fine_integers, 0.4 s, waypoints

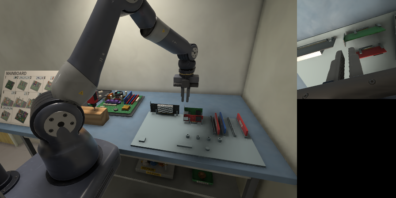R 472 -314 115, 1 1 -100, -1 -100 -1, 11. Base. Camera -183 -334 424, 86 28 -42, 27 -96 -7
47235,-31436,11457,-31324,183,-79,1100,0,0,0

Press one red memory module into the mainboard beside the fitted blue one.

41768,-45512,8603,-31344,463,-53,1100,-1,8,0
